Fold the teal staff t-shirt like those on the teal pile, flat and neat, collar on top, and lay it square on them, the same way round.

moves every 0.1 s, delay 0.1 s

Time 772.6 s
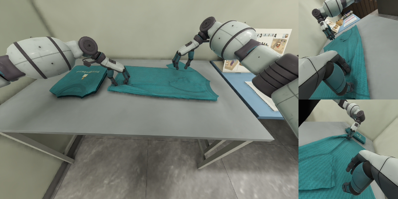C546 R557588417500600499400500495040t522528653i530588655m506588654e605545315 L452601384500600500403500477036t521470653i530414654m506414654e356544292 E502546

L497500493500502500500
L497500493500502500500
L497500493
L498500494500502500500e497497497
hold
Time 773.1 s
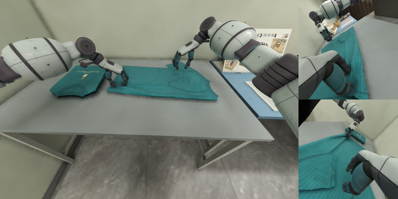C546 R557588417500600499400500495040t522528653i530588655m506588654e605545315 L451601380500600500402500481036t521470653i530414654m506414654e354544290 E502546

hold
hold
hold
hold
L499500498
L499500495
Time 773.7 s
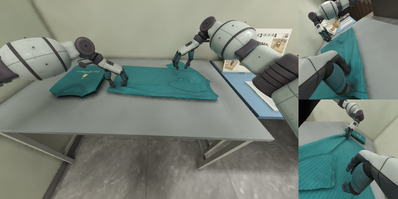C546 R557588417500600499400500495040t522528653i530588655m506588654e605545315 L450600379500600500402500482036t521470653i530414654m506414654e354544290 E502546

L499500493500501500500
L499500492500502500500
L498500491
L498500491499502500500
L498500491
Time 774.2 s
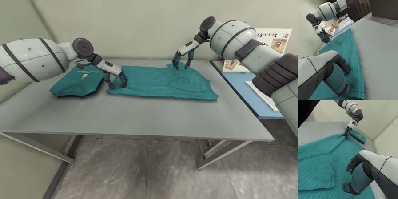C546 R557588417500600499400500495040t522528653i530588655m506588654e605545315 L450600375500600500401500484036t521470653i530414654m506414654e352544287 E502546

L499500492500502500500
L499500493
L499499494500501500500
L499496497
L500491500
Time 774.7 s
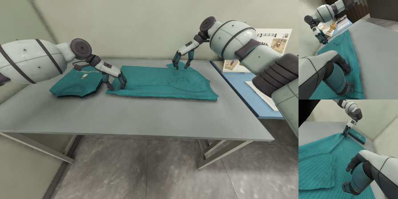C546 R557588417500600499400500495040t522528653i530588655m506588654e605545315 L449600372500600500401500486036t521470653i530414654m506414654e351544286 E502546

L500487502
L500485502e501492502
L500484502e501491502
L500484502e502492503
L500486502
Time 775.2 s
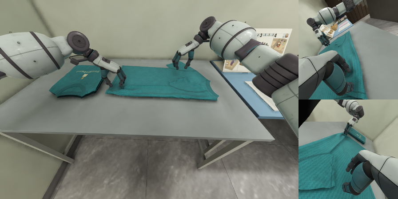C546 R557588417500600499400500495040t522528653i530588655m506588654e605545315 L449592373500600500401500486036t521470653i530414654m506414654e351541286 E502546

L500489502
L500493502
hold
hold
hold
L502500501500501499500
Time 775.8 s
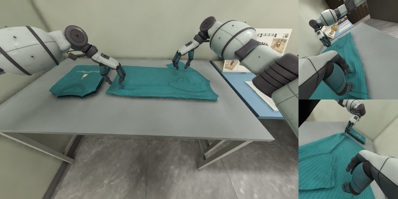C546 R557588417500600499400500495040t522528653i530588655m506588654e605545315 L449589374500600500401500486036t521470653i530414654m506414654e352540287 E502546

L503500504
L504501506500502499500
L505502507500502499500
L506504509500503499500
L506506510500504498500
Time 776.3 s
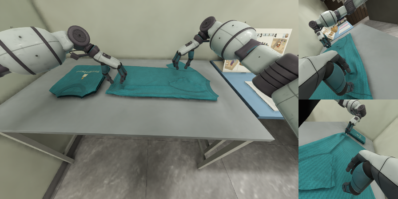C546 R557588417500600499400500495040t522528653i530588655m506588654e605545315 L451590377502600500401502490036t521470653i530414654m506414654e354541290 E502546

L506509509500504498500
L505511508500504498500
L503513507501504498500
L503515505501504498500e505506505
L502515503500503498500
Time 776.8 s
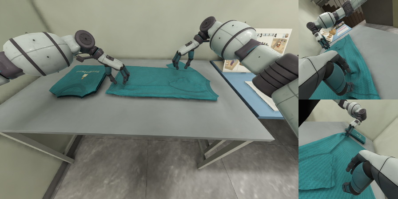C546 R557588417500600499400500495040t522528653i530588655m506588654e605545315 L454596380506600500400506497036t521470653i530414654m506414654e358545294 E502546

L501512502500503499500
L500510501500502499500
L500508501
L499505500500501500500
hold
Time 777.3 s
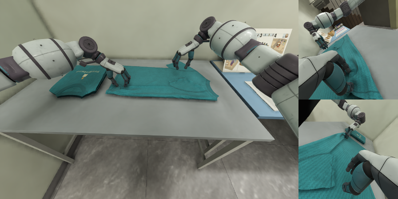C546 R557588417500600499400500495040t522528653i530588655m506588654e605545315 L454600381507600499400507501036t521470653i530414654m506414654e359547295 E502546

L500501500
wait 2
L499501500t500503500i500498500m500498500
L497501501501499499500t500508501i500494501m500494500
L496502501t500513500i500489500m500491500
L496502500500500500500t500517500i500485500m500490500
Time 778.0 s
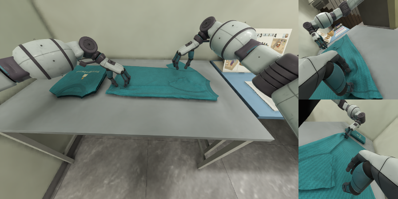C546 R557588417500600499400500495040t522528653i530588655m506588654e605545315 L453600381507600500400507500043t521473653i530410655m506410654e358548294 E502546

L496502500t500520500i500484499m500490500
L496502501t500518500i500492500m500492500
L496502501t501513499i500499500
L496502500i500503500
L496502500t501501500i500501500m500501500
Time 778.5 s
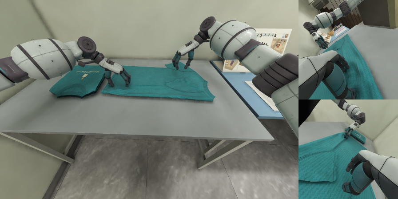C546 R557588417500600499400500495040t522528653i530588655m506588654e605545315 L452600381507600500400507501078t521494653i530395655m506397654e358548294 E502546

L496501500t500488501i500504500m500503500
L496501500t501480500i500508500m500505499
L496501500t501477499i500511500m500506499
L497501500t501485499m500506500
L498501500i500506499m500507500
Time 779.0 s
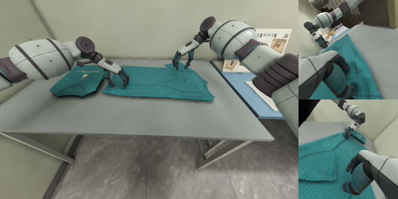C546 R557588417500600499400500495040t522528653i530588655m506588654e605545315 L450601381507600500400507501050t522474652i530405654m506403654e357548293 E502546

L499501500t500499500m500506500
Lt499501500i500502500m500505500
hold
Lt499502501
L500500500t500500501i500501500m500502500
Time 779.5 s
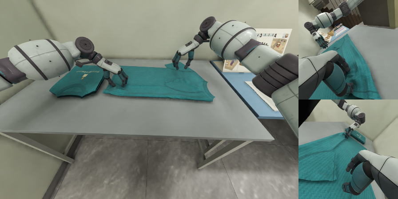C546 R557588417500600499400500495040t522528653i530588655m506588654e605545315 L450601381507600500400507501041t522472652i530410654m506411654e357548293 E502546

L500497501500498500500t500494500i500505500m500504500
L500493501500496500500t501487497i500510498m500506499
L500489501500494500500t501490498i500508499e495491495
L499485502500493500500t500496500i500503500m500503500
L499482503500490501500t499503501i500499501
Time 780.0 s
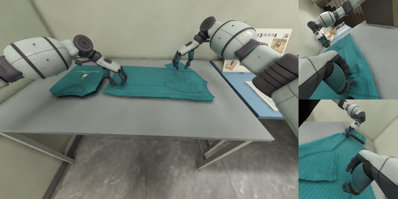C546 R557588417500600499400500495040t522528653i530588655m506588654e605545315 L449597382507600500400507493023t523461651i530418653m506417653e356545291 E502546

L499481505499488501500t499512502i500492501m500494501
L499480508499487502500i500493501m500493501
L499487506500491501500
L500494503
hold
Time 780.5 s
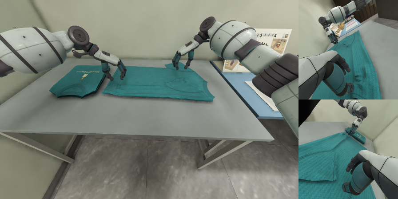C546 R557588417500600499400500495040t522528653i530588655m506588654e605545315 L449589384504600500403504477041t521473653i530411655m506411654e354541291 E502546

Rt500501500i500499500 L500500500500500500500t500498500i500501500m500501500
R501499502500502500500t500502500 L499500503500499500500t500499500i500501500m500499500
R501498503500504500500t500507499i500496499m500498500 L499498508500497500500t500494499i500503499m500502499
R502497505500506500500t500501500i500499500 L499497511500496500500t500498500i500502500m500502500
R501497506500507500500 L499497512500495500500t500497500i500502500m500501500
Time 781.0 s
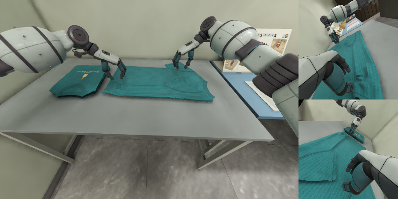C546 R557588418500600499400500499035t522532653i530586654m506587654e605545315 L449589387505600501404505474037t522470653i530413654m506412654e355541291 E502546

R502497506500508500500 L498497513500495500500t501492499i500506499m500502500
R501497506500508500500t500499500 L497496514500495500500t500501500i500501500m500501500
R502497507501509500500 L497496515500494501500i500498500
R502497507501510500500 L498496516500493501500i500497501m500501501
R503496508500511500500 L499497517500493500500e506494507
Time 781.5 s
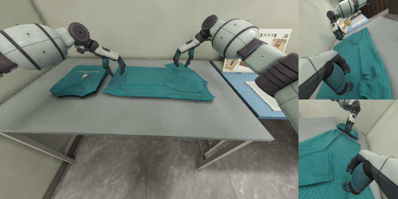C546 R558586421500600500401500516037t521530653i530587655m506587654e607545314 L448587394504600500407504464035t521469653i530414654m506414654e358540294 E502546

R503496509500511500500 L498496518500493500500m500501500
R503496510500512500500 L497496519500492500500
R503497511501513500500 L497497520500491501500
R503497512501515500500e507495497 L497496522500490501500
R503497512501516500500 L497496523501490500500
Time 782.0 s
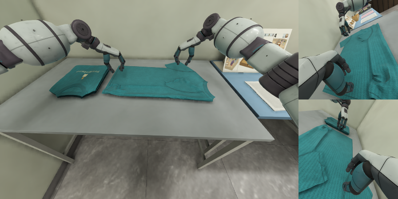C546 R559584427500600499407500538037t521530653i530587655m506587654e609543313 L446585405503600500413503450035t521470653i530414655m506415654e362538298 E502546

R504497513500516500500 L497496523501489500500
R503498514500517500500 L497497523500488501500
R503499515501518500500 L497498524500488501500e510492509
R504499515501518500500 L497499524500488501500e509492507
R504499516501518500500 L497499523501488500500e509493508
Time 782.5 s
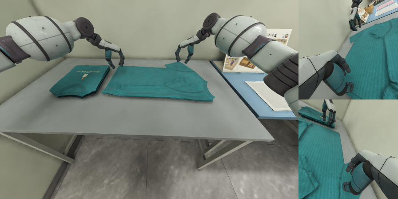C546 R561583434500600499423500564037t521530653i530587655m506587654e611541312 L445584417503600500425502434035t521470653i530414655m506415654e366535302 E502546

R504500516501519500500 L497499523501487501500
R503501517501520500500 L497501523500487501500
R503502517501520500500 L498502522500487501500
R504503517501519499500 L497503520500487500500
R503503517501519499500e494491504 L498503519501487500500
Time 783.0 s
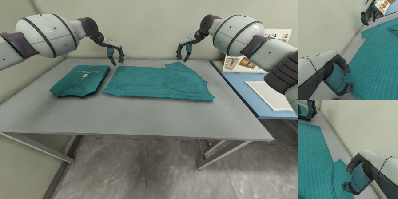C546 R563584443499600500449500586037t521530653i530587655m506587654e609539313 L443584428502600500442501418035t521470653i530414655m506415654e372533307 E502546

R502504517500519499500 L498503517501488501500
R502504516500518500500 L498504516500488501500
R503505516501517500500 L498505515500489501500e510494507
R503506516501516499500 L498506514500489501500
R502505514501515499500 L499505512500490501500
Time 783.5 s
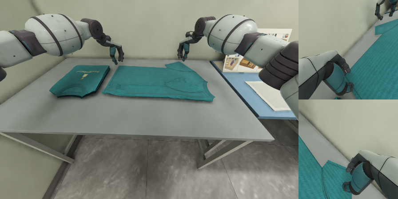C546 R564586451499600499479500598037t521530653i530587655m506587654e603536316 L442586436501600500461500408035t521470653i530414655m506415654e377531311 E502546

R501504513501515499500 L499505511501490500500
R501505513500514499500 L498505510501491500500
R501505512500513499500 L499505508500492501500
R501505511500511499500 L500506507500493501500
R502505510501510499500 L500505507500493501500
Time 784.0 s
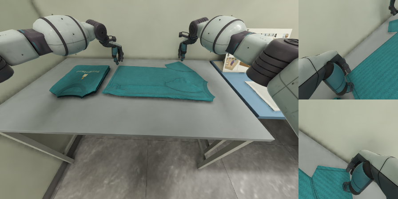C546 R565588457500600499503501600037t521530653i530587655m506587654e594536320 L442589441501600500475500403035t521470653i530414655m506415654e381531313 E502546

R501505509501510500500 L499504506500493500500
R501504509501509500500 L499504505500494500500
R500504508500508499500 L500505504500495501500
R500504507500508499500 L500505504500495501500
R500504507500507499500 L500504504500495500500
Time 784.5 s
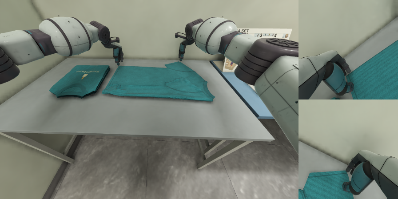C546 R565591461500600500518500598037t521530653i530587655m506587654e586536323 L441591444500600500486500401035t521470653i530414655m506415654e384531315 E502546

R501504507500507500500 L499504503500495500500e504497502
R500503505500505500500
hold
L500501500
hold
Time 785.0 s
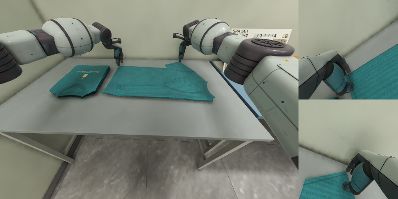C546 R566593464500600500525501597037t521530653i530587655m506587654e580537325 L441593445500600500490500400035t521470653i530414655m506415654e385530316 E502546

hold
hold
R499502500 L500502500
R499504500 L500504501
R499507501 L500506501
R500508501 L500508501
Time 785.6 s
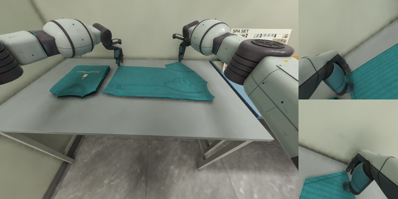C546 R565594464500600500525500597037t521530653i530587655m506587654e579538325 L441594445500600500490500400035t521470653i530414655m506415654e386531316 E502546

R499510500 L500509501
R500510500 L500510501
R499510500 L500510501500499500500
R499508500501500499500 L500510501
R499507500 L500508501
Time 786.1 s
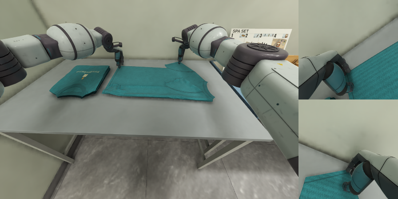C546 R565599464500600500525500597037t521530653i530587655m506587654e579540325 L441599446500600500491500400035t521470653i530414655m506415654e386534317 E502546

R500506500 L500506500
R499505500 L500504500
hold
hold
L500500500
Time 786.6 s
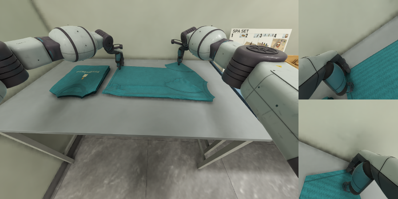C546 R565601464501600501525499597037t521530653i530587655m506587654e580541325 L441601446500600500491500400035t521470653i530414655m506415654e386535317 E502546

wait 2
R500501500 L500501500
R500502500 L500502500
R500503500 L500503500
R500503500 L500503500
R500504500 L500503500
R500504500 L500503500m500499500
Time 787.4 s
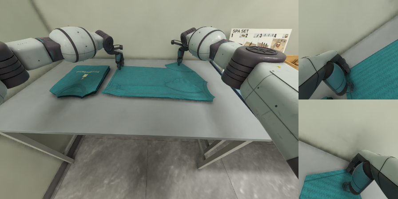C546 R565602464501600501525499597037t521530653i530587655m506587654e579542325 L441602446500600500491500400035t521470653i530414655m506415654e386535317 E502546

R500504500 L500504500
Ri500499500 Lt500500501
R500504501
hold
hold
Ri500499500 Lt500499500i500501500
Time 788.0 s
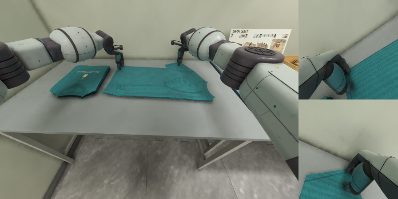C546 R565602464501600501525499597036t521530653i530586655m506587654e579542325 L441602446500600500491500400035t521469653i530414655m506414654e387536317 E502546

R500504500t500504500i500496500m500496500 Lt500495500i500505500m500503501
R500504499t500505500i500495500m500495500 L500504499t500494500i500506500m500504501
R500505498i500495500m500495500 L499504498i500506500m500505500
R500504498t500504500i500495500m500495500 L499505497t500495500i500506500m500506500
R500504498t500504500i500495500m500495500 Lt500495500i500506500m500505500
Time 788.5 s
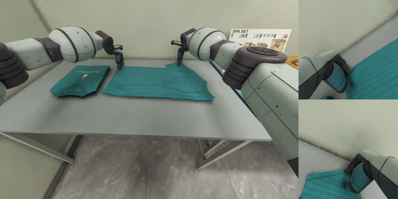C546 R565602463501600501525499597025t521535653i530580655m506580654e581542325 L441602445500600500491500400022t521463653i530421655m506420655e386535317 E502546

R499505498t500504500i500494500m500495500 L500504498t500495500i500506500m500505500
R499505498t500504500i500494500m500495500 L499504498t500495500i500506500m500505500
R500505497t500504500i500494500m500495500 L499505497t500494500i500507500m500505500
R500504497t500504500i500494500m500495500 L499505498t500494500i500507500m500505500
R500504498t500504500i500494500m500495500 L499504498t500494499i500508499m500505500
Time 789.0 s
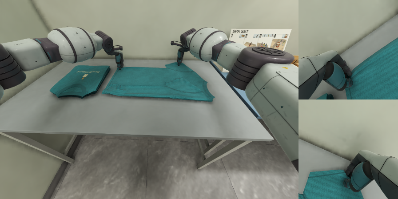C546 R564602462501600501525499597012t521540653i530572655m506573654e584542324 L441602444500600500491500400009t521457654i530429655m506427655e385535316 E502546

R499505498t500504500i500494500m500495500 L499505498t500493499i500508499m500505500
R499505498t500504500i500494500m500495500 L499504497t501494500i500507499m500505500
Rt500505500i500494499m500495500 L499504498m500505500
R500505499t500505500i500494499m500495500 Lt500494500m500506500
R500504500t500505500m500495500 Lt500493499m500506499
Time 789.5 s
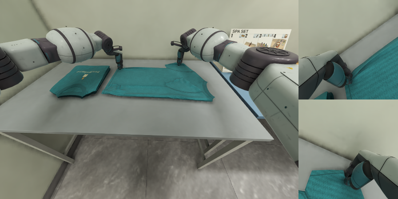C546 R564602461501600501525499597000t521545654i530564655m506565655e586542323 L441602443500600500491500400000t521452654i530436655m506434655e383535315 E502546

Rt500506500i500498500m500496500 Lt501490497i500507498m500503498
Rt501508498i500493498m500498499 Lt502483494i499511496m500505497
Rt501516495i499487496m500495498 Lt502476491i499515494m501508496
Rt502523491i499483493m500493496 Lm501508496
hold
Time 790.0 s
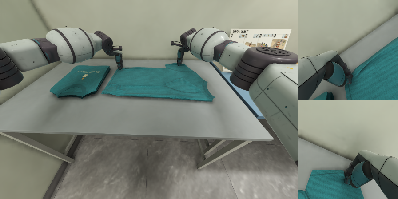C546 R564602461501600501525499597000t521548654i531564655m505560654e586542323 L441602442500600500491500400000t521450654i531440654m506435655e383535315 E502546

R500505501m501494497
Rt502522492
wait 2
R500500500500499501500 L499503500501500500500
R500495500501499501500 L499502500502501500500
R501490499502499501500 L499501500503501501500
R500487498502499500500 L500500499503500500500
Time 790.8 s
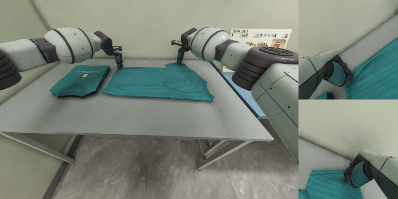C546 R564600460500600502524498597000t521548654i532563655m506560654e589541322 L441601442500600502490502401000t521450654i531440654m506435655e382535314 E502546

R500485496503499500500 L499498498503499500500
R499485495503498500500 L499498498503500500500
R500484494503498500500 L499496498504500500500
R500483492504498500500 L500496497504500500500
R499481489504498500500 L500495496504500500500
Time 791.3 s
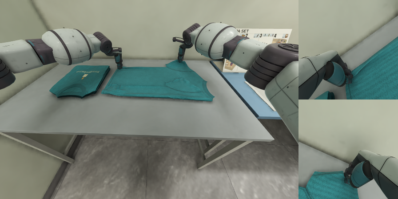C546 R564593458500600507521493597000t521548654i532563655m506560654e596539319 L441600441500600508491508401000t520450654i531440654m506436655e379535312 E502546

R499480487504498500500e525489488 L499495495504500500500
R498479484505498500500e527488487 L499494495505500500500
R498479480505498500500e529489485 L500494494506500499500
R498479476505498500500 L499494492506500499500
R498479472505497500500 L499494491506500500500
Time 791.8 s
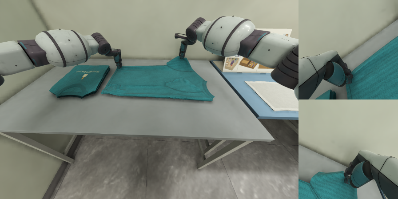C546 R563581449500598517518483597000t521548654i532563655m506560654e613533311 L440597439501598518491518402000t520450654i531440654m506436655e372534307 E502546

R497479468506497499500 L499495489506500500500
R498482467506497499500e533493476 L500494489506500500500
R498489478 L500497493504500499500e491498492
R499496491 L500499498e496497496
hold
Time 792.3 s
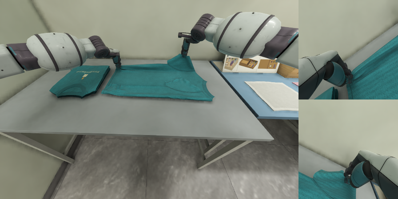C546 R562573437501597526514474596000t521548654i532563655m506560654e625530303 L440594436501596526491526404000t520450654i531440654m506436655e367535304 E502546

hold
hold
hold
R501498499 L500498499
L500499499
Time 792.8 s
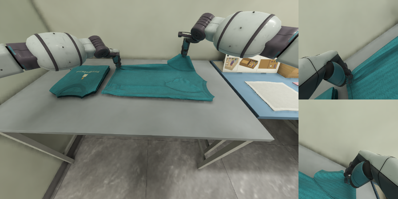C546 R562573437501597525514475596000t521548654i532563655m506560654e625530303 L440594435501597526491526404000t520450654i531440654m506436655e367534303 E502546

hold
R500500500
hold
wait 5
R498493482504499499500 L500492494503500500500
R495487464507498499500 L500485488506500500500
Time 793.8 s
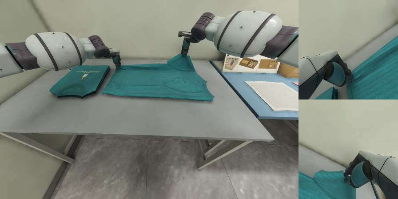C546 R562572437501597525514475596000t521548654i532563655m506560654e627530301 L440594435501597526491526404000t520450654i531440654m506436655e366534302 E502546

R495485452508497499500e533500471 L499484483508500500500
R496489451507497499500e531499470 L499490483508500500500
R496497452507496498500e529502470 L497499485507500500500
R495502453507496498500e527505470 L498500487507501500500
R495508453506497499500e525511472 L498503486507500500500
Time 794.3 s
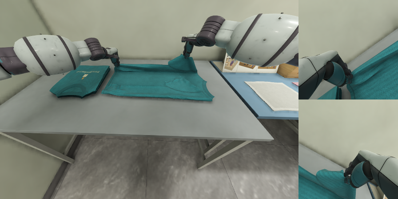C546 R560567416502592538509462592000t521548654i532563655m506560654e640530289 L440589429501593537491537408000t520450654i531440654m506435655e360536297 E502546

R496509455506497499500e521511474 L499501486508500500500
R496513457506497498500e518512476 L499504486507500500500
R496513462507497498500e518510476 L499502488507500500500
R497519465506497498500e515513479 L499506489506500500500
R497521470505498499500e512514482 L499507491506500499500
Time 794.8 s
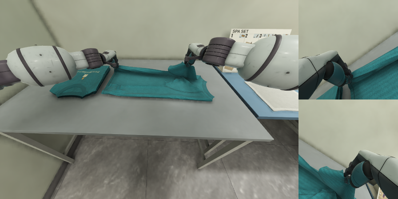C546 R558572393502586551502449586000t521548654i532563655m506560654e652537274 L439589421501587550491550414000t520450654i531440654m506435655e353542289 E502546

R498520475505498499500e510513484 L499505493506500499500
R498520478505498498500e506513488 L499507493506500500500
R498520482505498498500e506513489 L500506494505500500500
R498520485504498499500e504513491 L500505495505500500500
R499521488504498499500e504512492 L499507496504500500500
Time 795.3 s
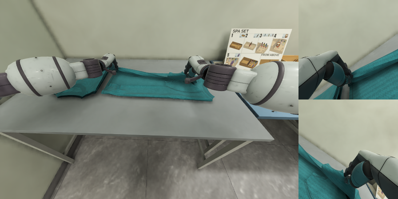C546 R556582381502581559498441581000t521548654i532563655m506560654e656544267 L439592418502581558491558419000t520450654i531440654m506435655e351548285 E502546

R500518491504498499500 L499506497504500500500
R499516493504499499500 L500505498504500500500
R499515495503499499500 L500505498504500500500
R500515496503499499500 L500505499503500500500
R500515497503499499500 L500505499503500500500
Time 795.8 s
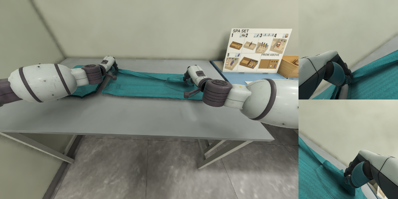C546 R556590377502577564494436577000t521548654i532563655m506560654e657549264 L439594417502577564491564424000t520450654i531440654m506435655e350552283 E502546

R500514498502499499500 L500504499503500500500
R500512499502499499500 L500504499
R500507500 L500503500501500500500
hold
hold
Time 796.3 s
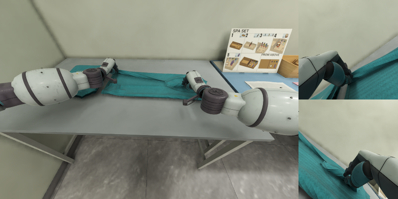C546 R556596377503574567493433574000t521548654i532563655m506560654e657552264 L439596417502575567491566426000t520450654i531440654m506435655e350554283 E502546

R500500499
hold
hold
R500501501e499497502
L499501501
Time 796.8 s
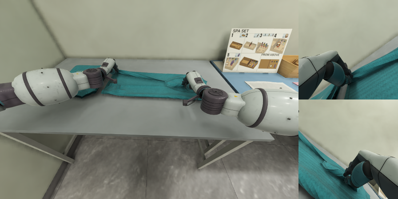C546 R556596377502574567493433574000t521548654i532563655m506560654e656552264 L439596417502575567491567426000t520450654i531440654m506435655e350554283 E502546

hold
hold
hold
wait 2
Ri497485494m500495497 L500500499500501499500t503478492i498512495m500507496
R500500499t502512495i497494497m500503499 L500499499t502488495i498503498m500500498
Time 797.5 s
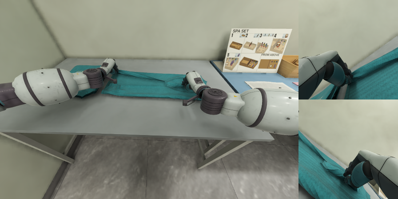C546 R556596377502574567493433574000t521548654i532563655m506560654e656552264 L438597417502575567491567426000t520450654i531440654m506435655e350554283 E502546

Rt501494499i499514502m500518501 L500499498t501507499i499487501m500488500
R500499499t501481500i499522500m500524501 Lt501519499i499478501m501482500
R500499499499500500500t501478501i499522500m500517500 L500500498t502521500i500479500m500481500
R500499498t500485500i499514498m500513500 L500499498499500500500i499485500m500489500
R500499498498500499500t500495500m500507500 Lt500506500
